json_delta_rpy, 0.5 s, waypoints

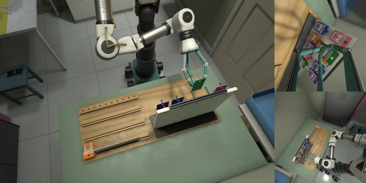R 506 151 204, 81 11 -57, 57 9 82, 27, tips 0 -9 200, 22 12 201, -22 12 201. Base. Camera 851 -149 889, -44 3 -90, 13 99 -4

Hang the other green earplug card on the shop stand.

{"arm": {"position": {"x": 22.7, "y": 9.7, "z": 2.3}, "rotation": {"roll": 0.2, "pitch": -0.4, "yaw": 0.5}, "grip": 0.07, "thumb": {"thumb_x": 0.0, "thumb_y": 0.1, "thumb_z": 0.0}, "index": {"index_x": -3.3, "index_y": -0.5, "index_z": -0.7}, "middle": {"middle_x": 2.7, "middle_y": -1.0, "middle_z": -0.4}}}
